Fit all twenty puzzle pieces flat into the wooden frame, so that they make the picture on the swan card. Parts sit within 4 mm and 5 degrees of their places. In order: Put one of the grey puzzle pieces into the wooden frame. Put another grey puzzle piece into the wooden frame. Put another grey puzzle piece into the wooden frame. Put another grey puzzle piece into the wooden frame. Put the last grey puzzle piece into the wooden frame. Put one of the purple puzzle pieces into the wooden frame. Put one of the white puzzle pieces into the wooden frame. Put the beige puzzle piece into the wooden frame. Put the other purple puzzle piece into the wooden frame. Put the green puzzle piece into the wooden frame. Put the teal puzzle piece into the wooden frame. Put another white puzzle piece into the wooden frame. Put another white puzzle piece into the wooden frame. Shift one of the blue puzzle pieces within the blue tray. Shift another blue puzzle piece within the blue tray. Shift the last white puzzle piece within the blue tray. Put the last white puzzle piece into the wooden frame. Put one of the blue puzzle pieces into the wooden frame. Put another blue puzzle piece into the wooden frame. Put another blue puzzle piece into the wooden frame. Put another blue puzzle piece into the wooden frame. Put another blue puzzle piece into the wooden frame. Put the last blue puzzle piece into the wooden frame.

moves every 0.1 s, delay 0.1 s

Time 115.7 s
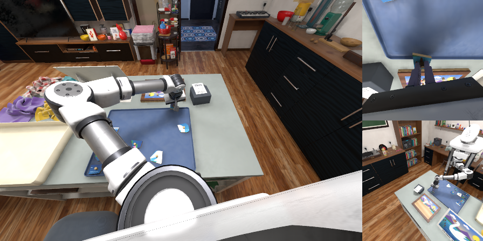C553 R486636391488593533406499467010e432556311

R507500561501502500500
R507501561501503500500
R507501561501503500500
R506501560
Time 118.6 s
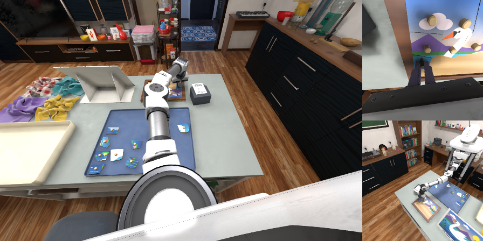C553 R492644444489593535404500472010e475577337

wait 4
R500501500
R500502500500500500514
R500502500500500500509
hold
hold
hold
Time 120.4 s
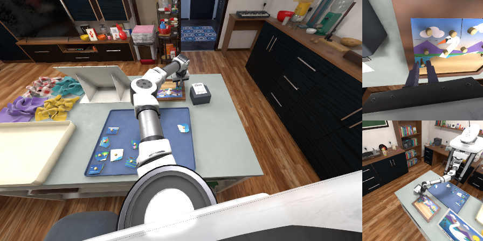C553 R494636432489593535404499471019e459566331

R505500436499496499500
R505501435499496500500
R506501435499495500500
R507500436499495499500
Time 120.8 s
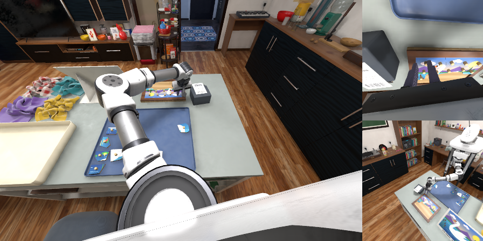C553 R496636405487593534406500465023e443557321

R506500436499495499500
R506500436499496500504
R506501436499496500500e485491483
R506501436499495500500
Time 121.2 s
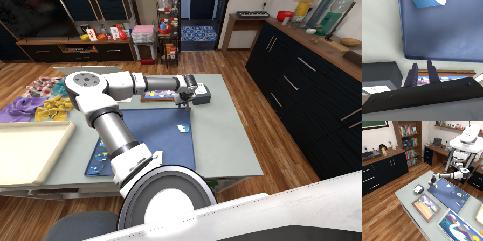C553 R499636377485593533409500459023e435551312

R506502442499496499500
R505502451499497499497
R504504464
R503505476
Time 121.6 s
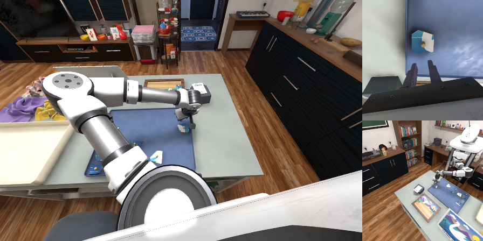C553 R502637354484593532411501454026e432549308

R501504488
R500502496
hold
hold
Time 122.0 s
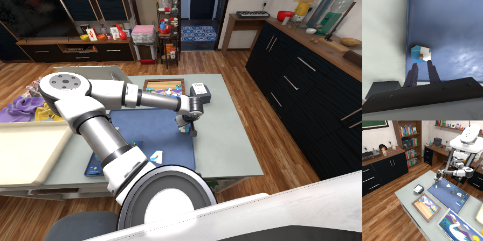C553 R502638349484593532411500454024e432549307

hold
hold
R501505500
R501511500
R501515500
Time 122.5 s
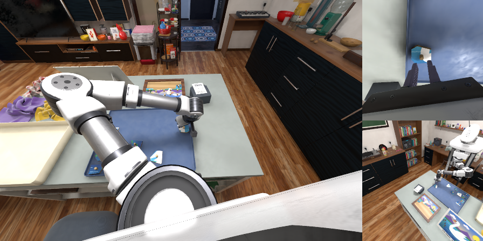C553 R502640349484594532411500454024e432551308

R501516501
R500513500
R500509500500500500476
hold
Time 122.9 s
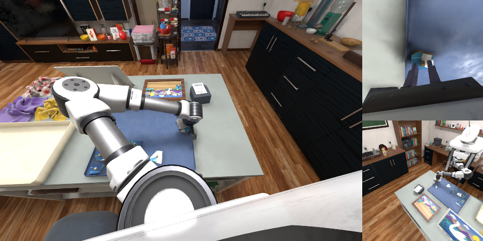C553 R502646349484594531411500454024e433554310

R500501500
hold
hold
hold
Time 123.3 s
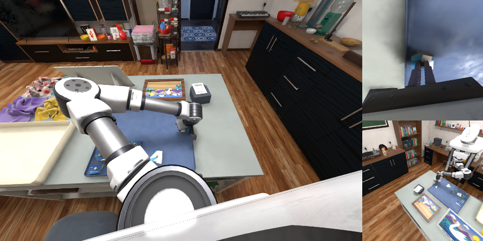C553 R502646349484594532411500454010e433554310

R500499500
R500491500
R499483503
R496479516500501501500
R493479533
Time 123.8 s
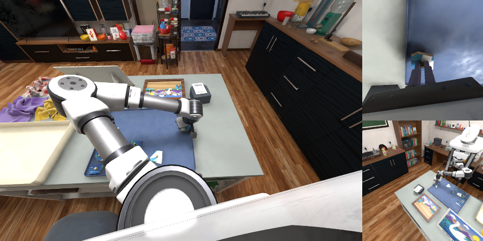C553 R502640352484593532411500455010e432550309

R490485547500502500500
R488493555501504500500
R487498559501504500500e504511509
R487500560501504500500
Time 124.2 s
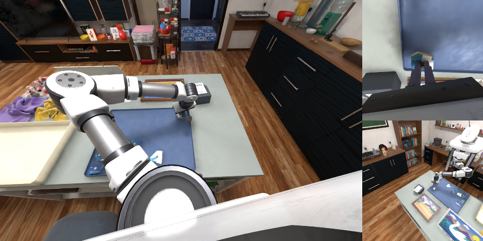C553 R497636375485593532409500458010e434551311

R487501560501504500500
R486501559500504500500
R486500559500504500500
R487500559501504500500
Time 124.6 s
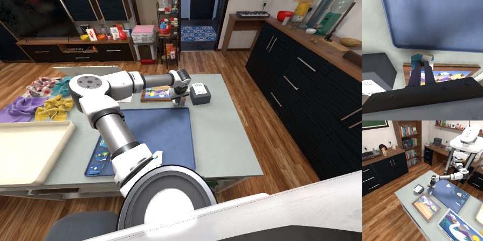C553 R490636401487594532407500464010e440557318

R487500559501505500500
R487501560501505500500
R487501559501504500500
R488501558501503500500
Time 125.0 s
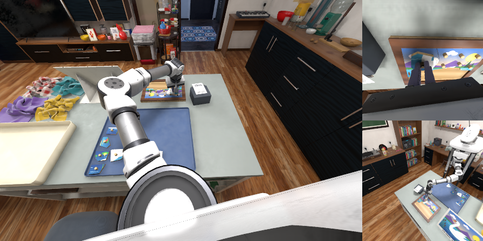C553 R484636426490594533405500470010e451565327

R489503551501503501500
R491507541
R494510526
R498512513
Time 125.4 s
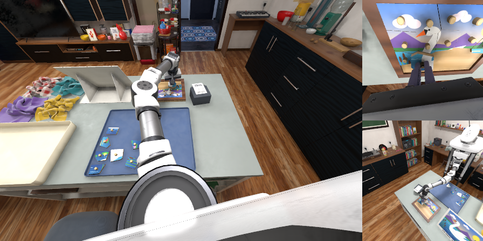C553 R480639444491594534404500473010e470574336

R499508506
R500503502
hold
hold
hold
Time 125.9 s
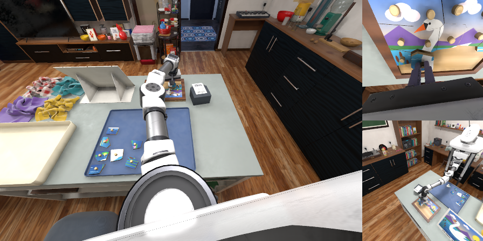C553 R480641445490593534404500473010e473576336

R500501500
R500503499500501500500
R500504499
R500503500
R500503500
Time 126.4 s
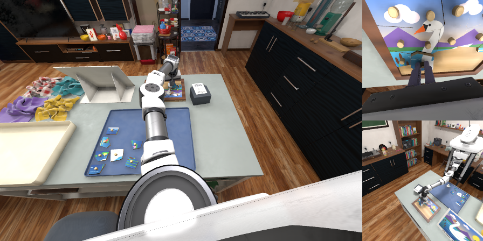C553 R480642445490593535404500474010e472577336

R500503500
R500503499
R501503499
R501503499
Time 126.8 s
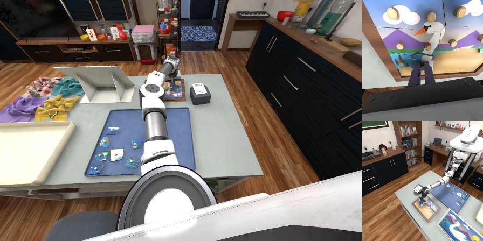C553 R480644445490593535404500474010e472577336

R500503499
hold
hold
hold
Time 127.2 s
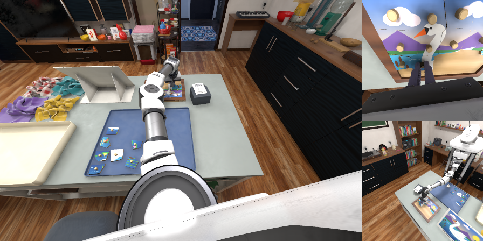C553 R480644444490593535404500474010e471577336

hold
R500501500500499500515
R500501500500499500509
hold
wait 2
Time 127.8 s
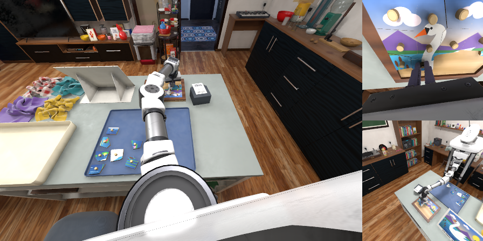C553 R480645444490593534404500473019e472577336

hold
R499498500
R499490499
R497482494500499500500
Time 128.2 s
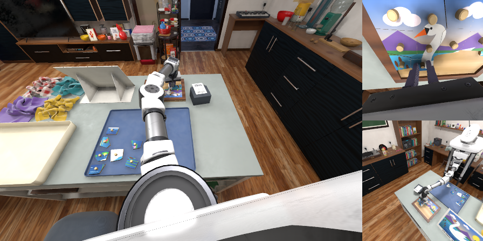C553 R480643444490593534404500473019e471576336

R490481479498492499500
R482485463496483498500
R477491453494473497500
R475497448493465496504
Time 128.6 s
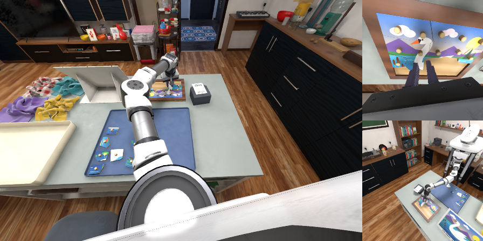C553 R473636430485595527413501450019e455567330

R475500448492462494500
R475500448493461493500
R475500447494461492500
R475500447495461491500
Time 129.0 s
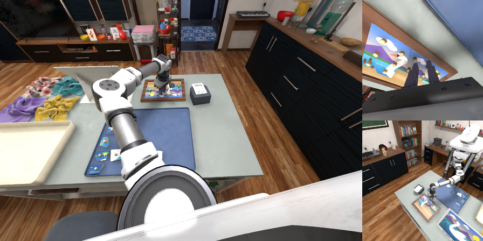C553 R464636410484598511448501415023e445563323

R475501448496462491500
R475501448497462491500
R475500447499461491500
R475499448501461491500
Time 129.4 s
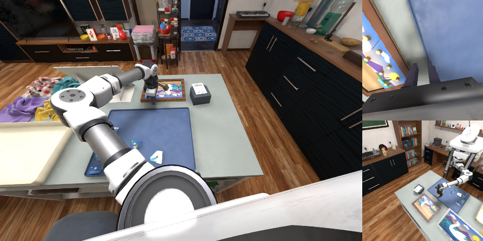C553 R452636385495600501510501401023e424559302

R475500448502462490503
R475501448503462491500
R475500448504461492500
R476499448505461492500
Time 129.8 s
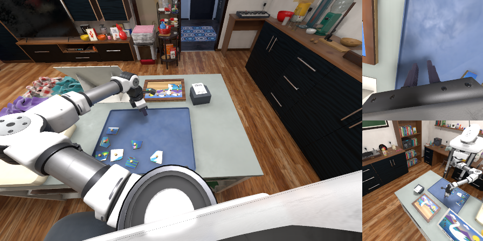C553 R443636365505600505557502418026e414557282

R476500448506462493497
R475500448507462495500
R475500448508462496500
R476500449508463497508e508493428
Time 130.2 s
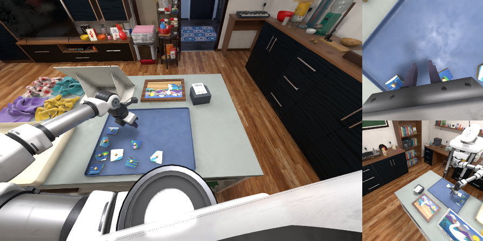C553 R431636339506597522595501470023e408552243

R476500449508463498500e514494430
R475501449508463499500
R477502453507469500500
R481502459505478501500
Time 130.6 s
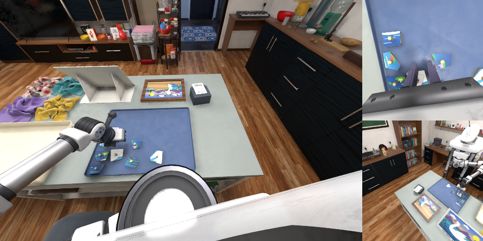C553 R421636317492594534597500522024e416550214

R486504470502488501500
R490506481
R495505491
hold
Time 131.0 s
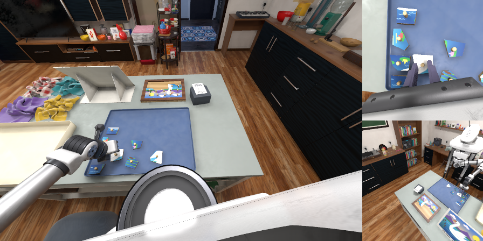C553 R416638308488593534594501533024e421550204

hold
hold
R500505500
R499510499
R499514499
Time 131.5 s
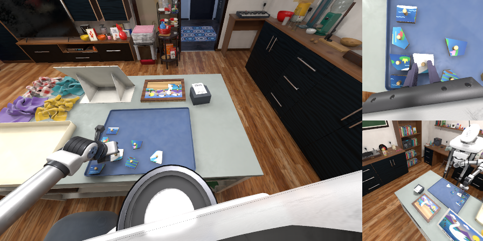C553 R416641307488593534595501532024e421551204

R500515500
R500513500
R500509500500500500476
hold
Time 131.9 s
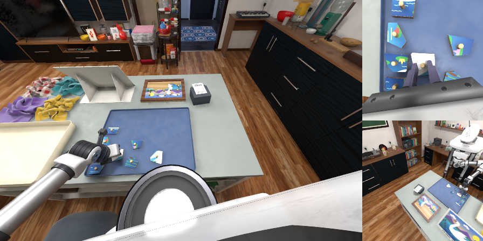C553 R416646307488593534595501532024e420555205

hold
hold
hold
hold
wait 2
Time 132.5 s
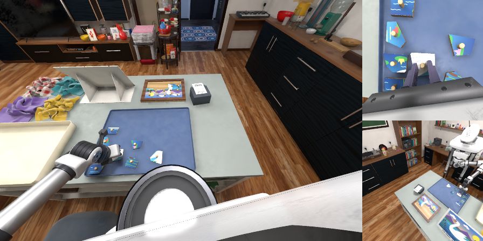C553 R416646307488593534595501532019e419556205

hold
hold
R500499500
R500491500
R501483503
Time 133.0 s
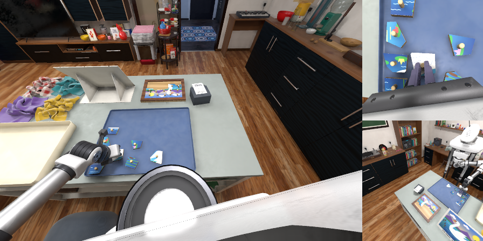C553 R416646307488593534595501532010e420554205

R506479518
R512480535
R517487548
R521494556
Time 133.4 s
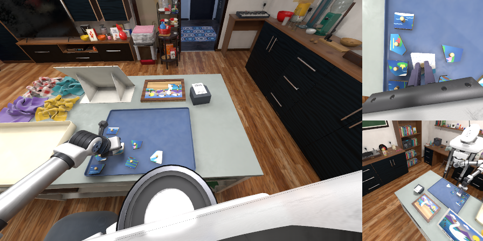C553 R419638315488593534595501532010e417551212

R522498559501501500500
R522499559
R522500558500501500500
R522500559
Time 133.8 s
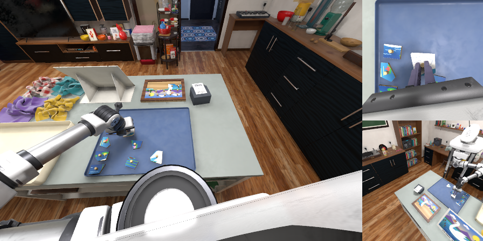C553 R427636340488593534595500532010e409554239

R521500559
R521499558
R522499558501501500500
R521500559
